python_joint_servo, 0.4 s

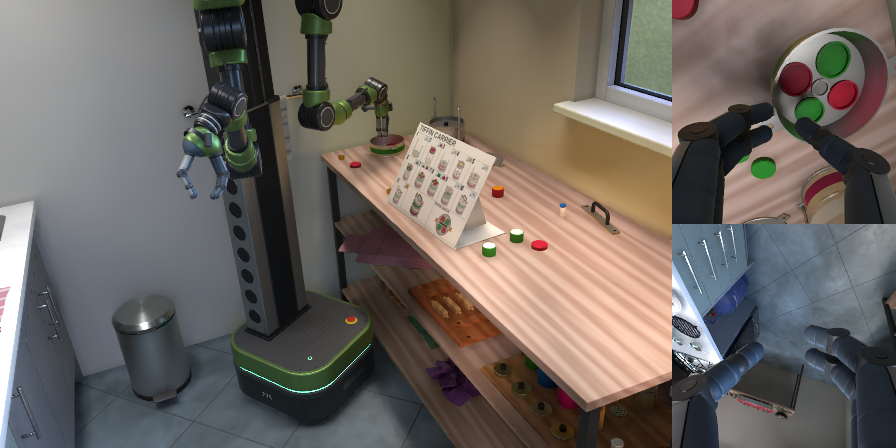R joints 46 9 133 -38 -89 -128, 350 -622 1179, 28 -42 -87, 36 88 -31, 36, tips 0 -27 145, 12 26 147, -12 26 147. L joints 87 -17 113 -20 -53 -152, 66 587 884, -4 13 -99, -32 94 13, 19, tips 0 19 145, 12 -18 146, -12 -17 146. Torso joints 724. Base. Camera 1450 -1506 1762, -56 69 -45, 80 59 -9
right.servo_j([0.811, 0.166, 2.321, -0.671, -1.553, -2.239])
right.gripper.move(0.036)
right.move_thumb(0.000, -0.027, 0.145)
right.move_index(0.012, 0.026, 0.147)
right.move_middle(-0.012, 0.026, 0.147)
left.servo_j([1.515, -0.291, 1.971, -0.347, -0.916, -2.656])
left.gripper.move(0.019)
left.move_thumb(0.000, 0.019, 0.145)
left.move_index(0.012, -0.018, 0.146)
left.move_middle(-0.012, -0.017, 0.146)
torso.move(0.724)
base.move(0.000, 0.000, 0.000)

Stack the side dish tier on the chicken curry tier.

right.move_thumb(0.000, -0.027, 0.146)
left.servo_j([1.542, -0.330, 1.964, -0.338, -0.850, -2.678])
left.move_middle(-0.012, -0.018, 0.146)
